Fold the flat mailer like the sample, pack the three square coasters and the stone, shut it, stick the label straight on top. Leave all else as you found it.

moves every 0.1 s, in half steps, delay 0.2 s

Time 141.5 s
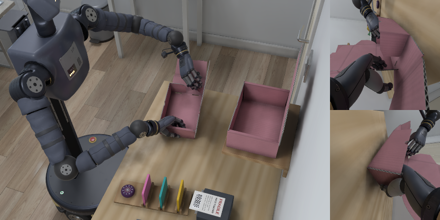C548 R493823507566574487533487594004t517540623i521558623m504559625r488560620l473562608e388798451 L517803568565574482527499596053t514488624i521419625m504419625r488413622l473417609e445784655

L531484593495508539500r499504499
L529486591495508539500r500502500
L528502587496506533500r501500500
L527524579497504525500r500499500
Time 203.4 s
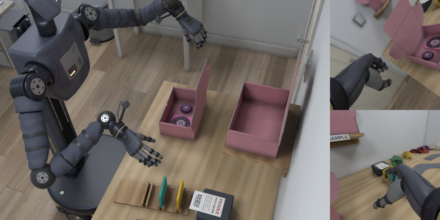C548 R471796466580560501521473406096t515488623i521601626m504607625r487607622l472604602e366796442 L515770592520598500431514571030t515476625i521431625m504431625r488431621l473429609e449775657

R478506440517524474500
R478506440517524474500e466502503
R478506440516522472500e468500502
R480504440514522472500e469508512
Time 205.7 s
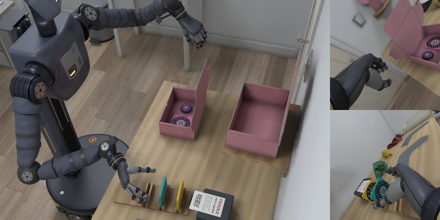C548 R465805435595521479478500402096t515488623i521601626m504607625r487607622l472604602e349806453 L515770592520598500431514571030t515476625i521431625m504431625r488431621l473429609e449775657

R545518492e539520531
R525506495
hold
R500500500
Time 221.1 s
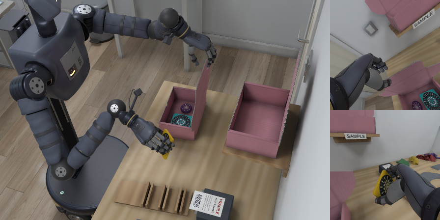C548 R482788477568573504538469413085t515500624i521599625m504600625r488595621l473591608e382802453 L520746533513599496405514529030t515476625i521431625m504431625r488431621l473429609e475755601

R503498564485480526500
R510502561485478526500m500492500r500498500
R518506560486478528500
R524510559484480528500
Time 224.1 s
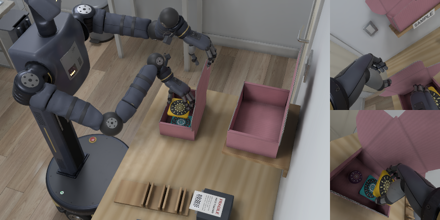C548 R497802530494598480596500471085t515499624i521599625m504599625r488593622l473592608e430777485 L520746534513599496405514529030t515476625i521431625m504431625r488431621l473429609e475755601

R500576500
R500552500
R500526500
R500508500
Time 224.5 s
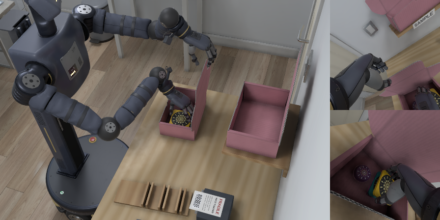C548 R497820530494598480596500471085t515499624i521599625m504599625r488593622l473592608e426782484 L520746533513599496405514529030t515476625i521431625m504431625r488431621l473429609e475755601

hold
hold
Rt500513501i500492501m500496500l500501500 L500526500500500502500t500494500i500505500m500505500r500504500l500505500
Rt501500500i500499500m500499500r500499500l500501500 L502552500501500504500
R500502500t500499500i500502500m500502500r500502500 L504564499501498504500t500494500i500505500m500505500r500504500l500505500
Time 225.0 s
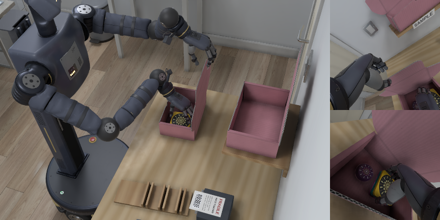C548 R498822530494598480596500471085t515499624i521599625m504599625r488593621l473592608e425784485 L520746533513599496405514529030t515476625i521431625m504431625r488431621l473429609e475755601

Rt500498500i500503500m500503500r500504500l500502499 L504560497501498504500t500495500i500505500m500505500r500504500l500505500
Rt500497500i500501501m500504500r500505500l500504498 L500538498t500495500i500505500m500505500r500504500l500505500
R498492498t500491499i500505499m500505500r500512500l499510495 Lt500495500i500505500m500505500r500504500l500506500
R498454500t500491499r500508500l500509496 Lt500495500i500505500m500505500r500504500l500506500
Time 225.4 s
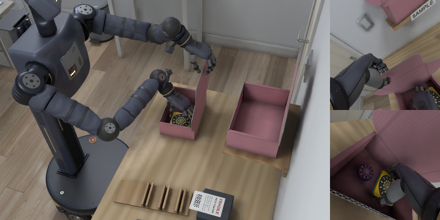C548 R498822530494598480596500471090t515497624i521601625m504601625r488594621l473592608e425784485 L521758533510599497405511528017t515469625i521437625m504437625r488435621l473435609e473762602

R500414500t500494499r500506500 Lt500495500i500505500m500505500r500504500l500506500
R495398495502500500500r500503500l499507497 Lt500495500i500505500m500506500r500504500l500506500
R485408482506500497500e510470472 Lt500494500i500506500m500506500r500504500l500505500
R466434454517502494500e486482429 L500500500t500498499i500502499m500501499r500506500l500505500
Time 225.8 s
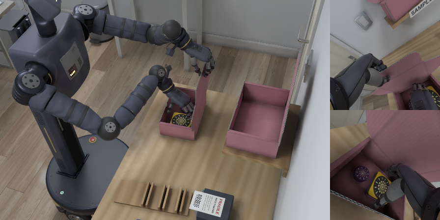C548 R497813530494598480596500471096t515487623i521606624m504606625r488604621l473600604e427781484 L520760533510599497405511528005t515463625i521443626m504443626r488441621l473442610e473763603

R446458427527506490500e460486386 L498500500500500498500t501488495i500505497m500502498r500508500l500502499
R436474412531506490500e438494371 L490502501496500484500t502478490i499509495m501504497l500502499
R438480412533506491500e422510383 L482502504492500471500t503472487i499511495m501506497r500503499l501502499
R448482416535506491500e410522403 L477504507489500465500r501505498
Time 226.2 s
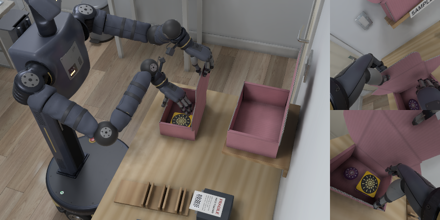C548 R491798521499600491595499469096t515487623i521606624m504606625r487607622l472603603e424776470 L520760533511599497405511528000t515462625i521447625m504446625r488447622l472447610e473763603

R461484419535506489500e404522416 L479506509489500463500t503475488i499512495
R469486419535506487500e400524431 L481508507489500463500
R473488419535506487500e397526443 L480510505487498463500
R475488421532506486500 L480514505487498465500t502476489i500513494
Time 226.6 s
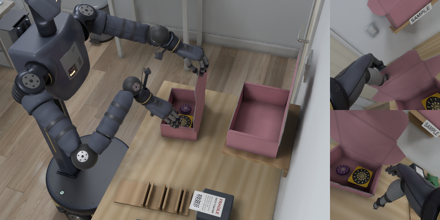C548 R480794504506598516594500465096t515487623i521606624m504606625r487607622l472603603e406779448 L517760534534594490410535527000t516459624i521446625m505447625r488448622l472446610e470771611

R480490426532506486500 L483516506489500465500
R488490439532506486500 L484518504489500463500
R497492452534506485500 L488522504487498463500
R503494465534508483500 L488524504487498465500
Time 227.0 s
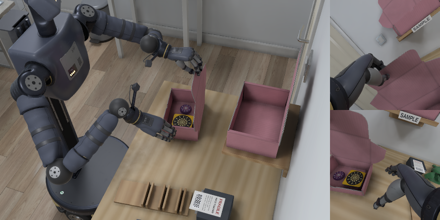C548 R476791488518590539592499461096t515487623i521606624m504606625r487607622l472603603e385783436 L514761535557580483423560524000t516459624i521446625m505447625r488448622l472445610e466779619

R508494471532508484500 L490528503487498465500
R508494473532506484500 L493528505487498463500t502477490i498516494r500505497l501503499e466534531
R508494473532506484500 L493532505489498463500
R510496472532508484500 L497534505489498465500
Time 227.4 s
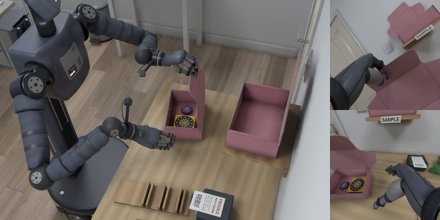C548 R476788481530575559590499456096t515487623i521606624m504606625r487607622l472603603e371785434 L511763536577560477442580517000t516458623i522445625m505447625r488448622l473446610e459787626

R511496474532506484500 L499538504487500465500
R509496475532506484500 L501542504487500465500
R509496477530506484500 L503548504489498465500e473524508
R508498487519504491500 L508560503487498465500e480520499
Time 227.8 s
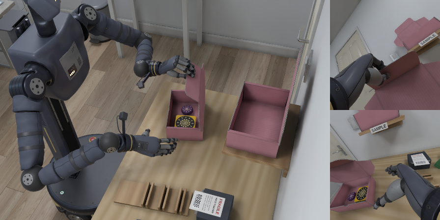C548 R478786475541555573588499452096t515487623i521606624m504606625r487607622l472603603e363788435 L508766536590535473466594510000t516458623i522445626m505446625r487448622l473446610e452793631

R505500495508502497500 L512566500487500467500e483520490
L512550500493500481500
Li498512494r502507497l499500500
hold
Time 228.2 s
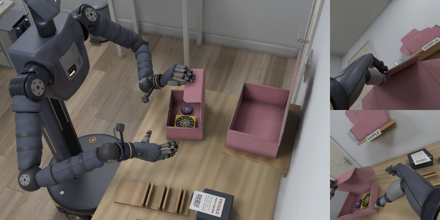C548 R479784472547540579586500449096t515487623i521606624m504606625r487607622l472603603e360790436 L509774536596508472492600502000t515460624i522447625m505446625r487447622l474448609e447798631

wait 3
R504502501 Lt502477489r501508496l501501500
hold
R504502501
hold
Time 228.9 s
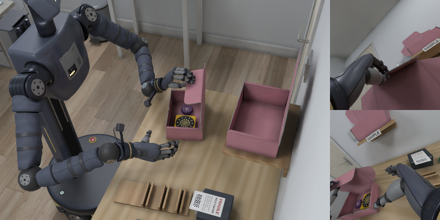C548 R479785472547540579586500449096t515487623i521606624m504606625r487607622l472603603e360791436 L509775536596503472497600502000t515459624i521446625m505445625r487446622l473448609e447798630

hold
Rt500508502i500487502m500492500r500491500l500493504 L505494503505500520500t501488496i499507498m500504499r501504498
Rt500512502i500483502m500488500r500488500l500490505 L501474504509500535500t500499500i500500501m500501500r500501500
Rt500511501i500485501m500488500r500488500l500490505 L503466504510500541500t500502500i500498500m500498500r500498500l500498500
Rt500511500i500490500m500488500r500488500l500489503 L506466503510500541500t500502499i500497499m500496500r500496500l500496500e520482497
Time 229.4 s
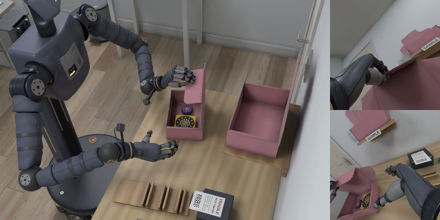C548 R479785472547540579586500449094t515491624i521599625m504602625r488602622l473598606e360791437 L509774536595511472489599504000t515460624i521446625m505445625r488446621l474448609e447798631

Rt500510500i500490500m500488500r500488500l500489501 L508468501511500539500t500503500i500496500m500495500r500495500l500495500e529476490
Rt500511500i500489500m500488500r500488500l500487500 L508468499511500537500t500508500i500492500m500492500r500491500l500488500e532472484
Rt500511500i500490500m500488500r500488500l500489500 L502466500511500533500t500513500i500486499m500489500r500491500l498485500
Rt500510500i500488500m500488500r500488500l500495500 L488462504510500531500t500511500i500490499r500490500l499488500
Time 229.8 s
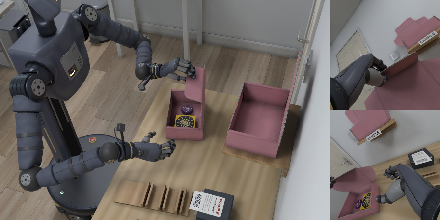C548 R480785472547540579586500449064t515506625i521583626m504586625r488586622l473583609e360791436 L509768537588540474461592511007t515463624i521441626m504441625r487442621l474444609e451795631

Rt500510500i500494500m500489500r500489500l500495500 L463454511507500523500i500495500l499492500
Rt500510500i500494500m500495500r500495500 L446448519504502518500t500503500
Rt500501499i500497499r500497500l500497500 L459464542496506519500l500498500e507482523
Rt500509498i500493498m500496499 L484486563489512520500e490482572
